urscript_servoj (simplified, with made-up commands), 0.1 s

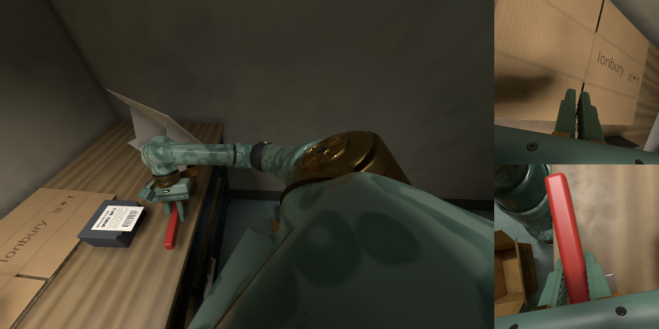R joints 47 39 -45 101 124 -125 -34, 413 -174 53, -26 33 -91, 80 60 -1, 22. L joints 57 44 -51 97 72 -75 97, 612 220 118, 59 -26 -77, 37 -76 54, 5. Torso joints 353. Base. Head -60 45. Camera 102 -71 531, 35 -61 -71, -87 -50 0
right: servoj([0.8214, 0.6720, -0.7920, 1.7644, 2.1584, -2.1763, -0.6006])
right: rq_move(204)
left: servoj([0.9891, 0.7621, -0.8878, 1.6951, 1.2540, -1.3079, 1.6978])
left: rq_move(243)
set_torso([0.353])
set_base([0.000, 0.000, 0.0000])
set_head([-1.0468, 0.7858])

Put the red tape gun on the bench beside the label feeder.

right: servoj([0.7522, 0.6445, -0.7700, 1.7363, 2.0490, -2.1410, -0.6737])
right: rq_move(255)
left: servoj([1.0226, 0.6344, -0.8906, 1.4236, 1.2217, -1.1951, 1.5203])
left: rq_move(255)
set_base([0.000, 0.000, -0.0006])
